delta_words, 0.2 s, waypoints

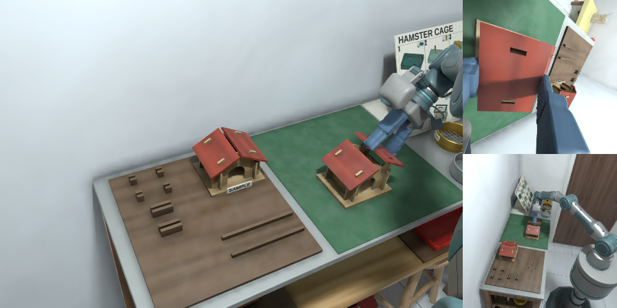R 371 647 767, -63 71 -31, -63 -71 -32, 82. Base. Camera 778, 3 67 74, 100 -5 0

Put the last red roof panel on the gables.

R left 4 down 9 near 1 close 10 B500501500
